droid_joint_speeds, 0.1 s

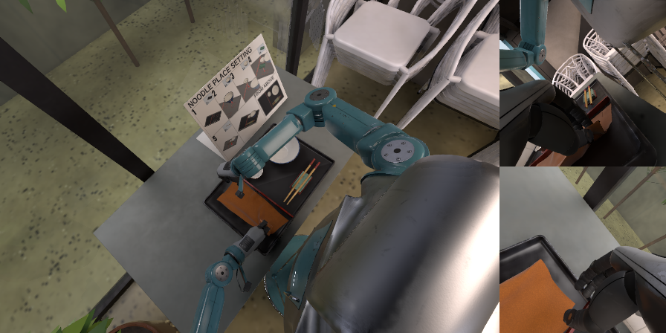R joints 62 41 -77 115 36 -82 73, 455 -149 876, -15 0 -99, 99 0 -15, 30, tips 15 25 124, 22 70 125, 4 69 125. L joints 49 35 -87 105 110 -29 -73, 279 -43 836, -11 -49 -87, 19 85 -50, 0, tips 14 -45 122, 21 -58 125, 4 -56 124. Torso joints 326. Base. Camera 222 61 1681, 23 -33 -91, -89 -46 -6

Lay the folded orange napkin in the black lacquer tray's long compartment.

[0.00, 0.00, 0.00, 0.00, 0.00, 0.00, 0.00, 0.69, 0.000, 0.000, 0.000, 0.000, 0.000, 0.000, 0.000, 0.000, 0.000, -0.02, 0.04, 0.05, -0.01, 0.06, -0.05, -0.07, 1.00, 0.000, 0.000, 0.000, 0.000, 0.000, 0.000, 0.000, 0.000, 0.000, 0.000, 0.000, 0.000, 0.00]
